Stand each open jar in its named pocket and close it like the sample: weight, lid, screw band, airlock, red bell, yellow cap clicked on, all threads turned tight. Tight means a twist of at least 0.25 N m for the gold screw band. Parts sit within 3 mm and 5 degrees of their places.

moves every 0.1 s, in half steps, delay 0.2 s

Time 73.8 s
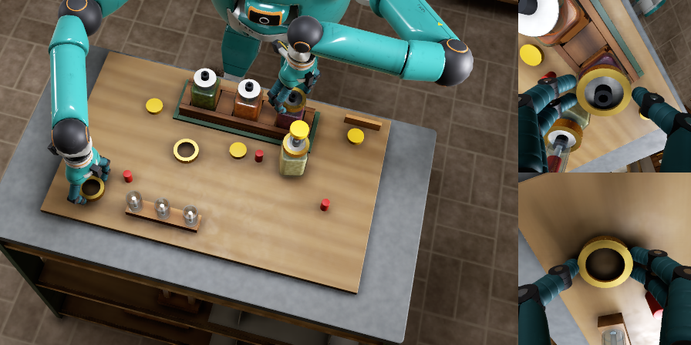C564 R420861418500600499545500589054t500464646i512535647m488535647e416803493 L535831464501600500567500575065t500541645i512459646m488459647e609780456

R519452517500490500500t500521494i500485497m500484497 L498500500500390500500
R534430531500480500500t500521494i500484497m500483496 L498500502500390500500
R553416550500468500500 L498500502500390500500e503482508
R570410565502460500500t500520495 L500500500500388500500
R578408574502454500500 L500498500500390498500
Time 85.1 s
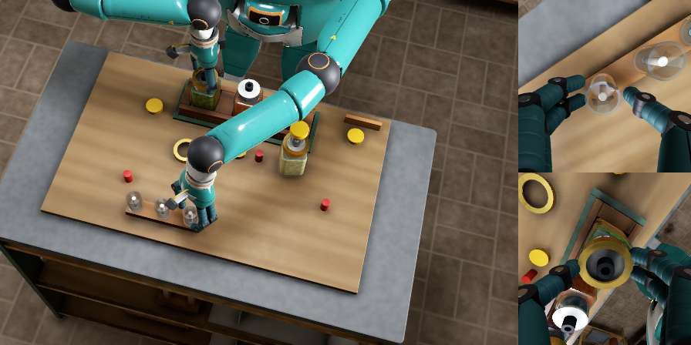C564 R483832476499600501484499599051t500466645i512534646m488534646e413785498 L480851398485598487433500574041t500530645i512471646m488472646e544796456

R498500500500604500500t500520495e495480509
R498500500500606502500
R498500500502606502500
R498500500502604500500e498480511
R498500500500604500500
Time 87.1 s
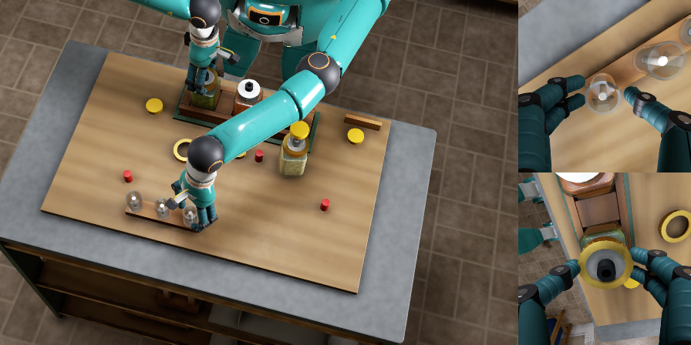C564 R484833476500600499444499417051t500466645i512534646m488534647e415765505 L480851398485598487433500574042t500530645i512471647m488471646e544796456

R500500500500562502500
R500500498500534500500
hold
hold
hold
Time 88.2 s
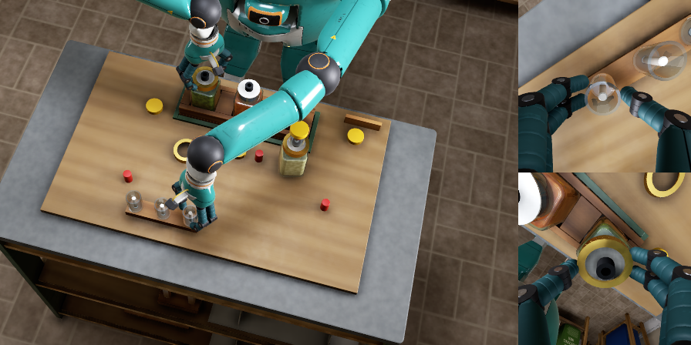C564 R483833476499600499413499451055t500463646i512535647m488535647e416763506 L480851398485598487433500574032t500525645i512476647m488475646e544796456

R508468490500494500500t500493500i500507500m500507500 Lt500501500i500501500m500504500
R516472477500484500500t500495500 L500498500t500501500m500504500
R532486448500462500500t500496500e537502465 L500488500t500495499i500504499m500502500
R539506422500438500500e552516446 L500472500t500487496i500509497m500506498
R525532408500418500500e543538444 L502448502t500484494i500511496m500508497
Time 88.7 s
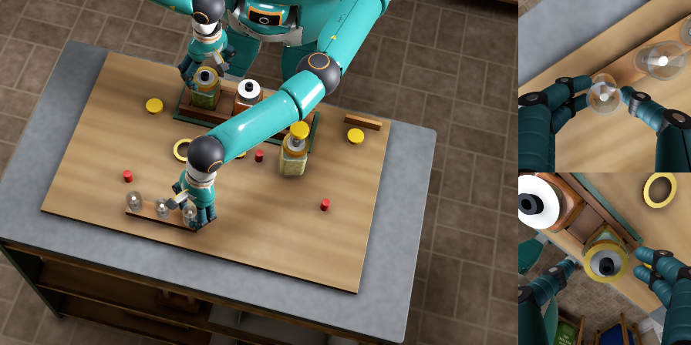C564 R487826471500600499420499439068t500457646i512542647m488542647e421761503 L480850398485598487433500574029t500524646i512478647m488479647e544796456

R500552405500408500500e522554453 L510426508500496500500t500486495m500509497
R461570415498408498500 L523412526500492500500i500512497m500510497
R431580431498412498500 L536406544500486500500t500486496m500511497
R425578454498430500500 L551414560500482500500t500485495i500513496
R434570473498450500500 L559416573502478500500t500483494i500515495m500513496
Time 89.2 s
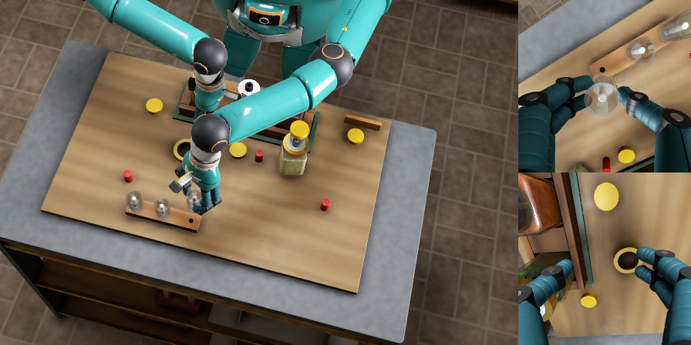C564 R483840448500600500488500401069t500456646i512542647m488542647e424776493 L484831404486598486429500570026t500521645i512479647m488479646e554784454

R455556486498470500500 L569428581502476500500t500481492i500516494m500514495e596440502
R479540494498486500500 L574446587502474500500t500482493
R494522499 L577468590502472500500
L577486590502472500500
L577496590504472499500
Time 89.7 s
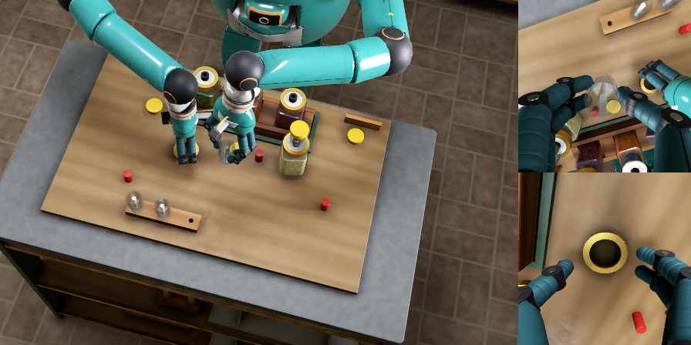C564 R473854444500600499514499401069t500456646i512542647m488542647e418785494 L503814425489598482415500552025t500521645i512479646m488479646e580770454

L577500590504472499500e577478521
L577502592502472498500
L577502592502472498500
L572502585504474499500
L564500576504476499500
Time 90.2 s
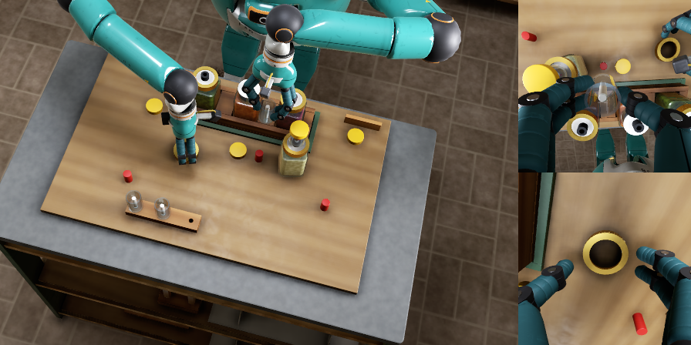C564 R473854444500600499514499401069t500456646i512542647m488542647e418785494 L523813450493598480404499529025t500521645i512479646m488479646e601764460

L551500560502482500500
L533502539502488500500e528488520
L516502522e512490512
L505500507502498498500e500496502
hold
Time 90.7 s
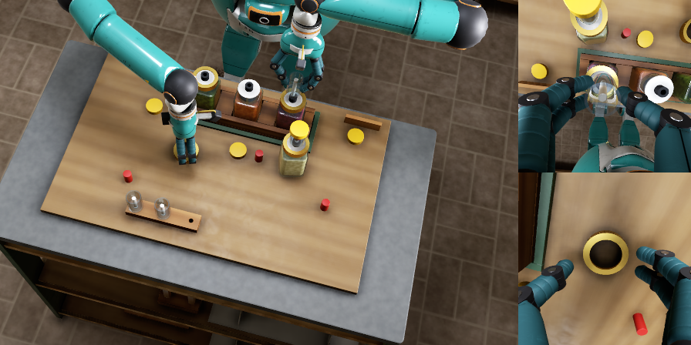C564 R473854444500600499514499401069t500456646i512542647m488542647e418785494 L535814464496598480401499515025t500521645i512479646m488479646e611762465

hold
R500502500 L498502500
R502508500 L498504500504500499500
R502516498 L498510500504500497500
R500522498 L500512500
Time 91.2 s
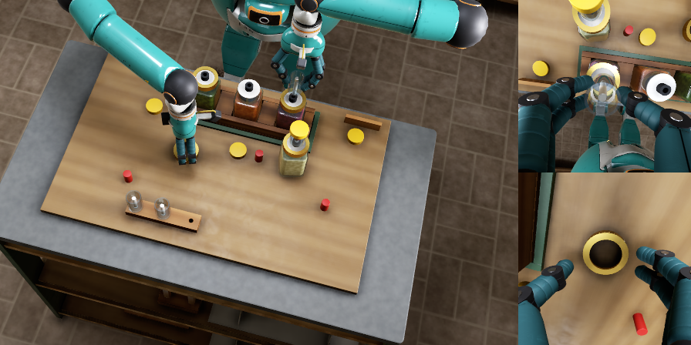C564 R473854444500600499514499401069t500456646i512542647m488542647e418785494 L535814464497598481401499515025t500521645i512479646m488479646e610762465

R500526500502500500500 L500514500
R502522502e505504495 L500516500502500500500
R502516500 L500518500
L500516500
L500516500
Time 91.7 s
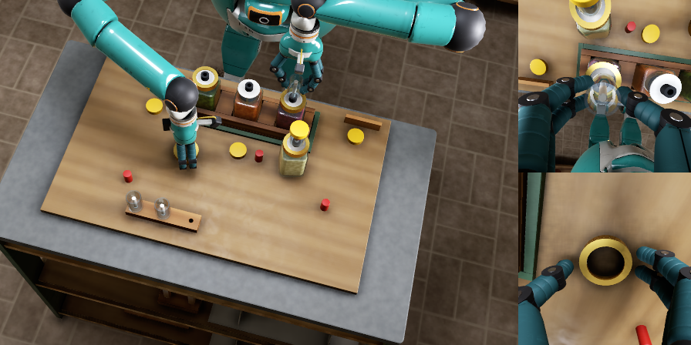C564 R473860444500600500514500401069t500456646i512542647m488542647e419787493 L535818464498598483401500515025t500521645i512479646m488479646e610763464

L500514502
L500512502
hold
hold
R500504500t500504500i500496500m500496500 Lt500486495i500512496m500511496
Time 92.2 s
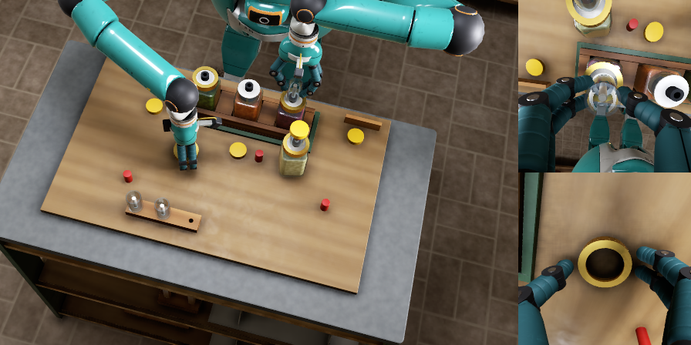C564 R473860444500600500514500401069t500456646i512542647m488542647e419787493 L535821464498598483401501515025t500521645i512480646m488479646e609765463

Rt500505500i500495500m500495500 L500500498t500495499i500504499m500504499
Rt500505500 Lt500501500i500499500m500499500
Rt500505500i500495500m500495500 L500498500t500502500i500498500m500498500
Rt500505500i500495500m500495500 L500486500t500503500i500497500m500497500
Rt500505500i500495500m500495500 L500472500t500504500i500496500m500496500
